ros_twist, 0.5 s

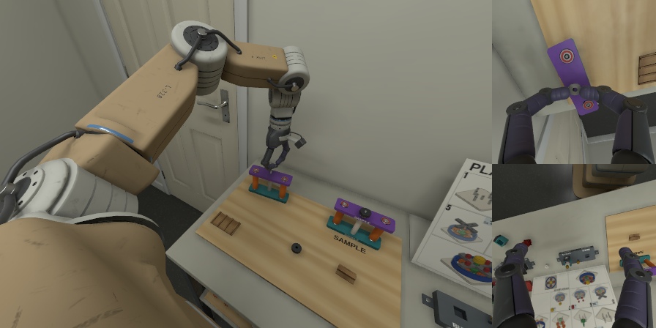R 337 -230 308, 0 0 -100, 0 100 0, 126, tips 0 -74 146, 0 74 147. L 480 368 144, 0 -1 -100, -100 -5 0, 11, tips 0 15 130, 0 -12 131. Base. Head 48 39. Camera 82 65 548, 52 58 -63, 75 -67 0

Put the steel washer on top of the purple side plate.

right_twist: {linear: {x: 0.000, y: 0.000, z: 0.000}, angular: {x: 0.00, y: 0.00, z: 0.00}}
right_gripper: {position: 0.126}
right_thumb: {thumb_x: 0.000, thumb_y: 0.000, thumb_z: 0.000}
right_index: {index_x: 0.000, index_y: 0.000, index_z: 0.000}
left_twist: {linear: {x: 0.007, y: 0.030, z: -0.003}, angular: {x: 0.00, y: -0.01, z: 0.02}}
left_gripper: {position: 0.009}
left_thumb: {thumb_x: 0.000, thumb_y: 0.000, thumb_z: 0.000}
left_index: {index_x: 0.000, index_y: -0.002, index_z: 0.001}
cmd_vel: {linear: {x: 0.000, y: 0.000}, angular: {z: 0.000}}
head: {pan: 0.00, tilt: 0.00}
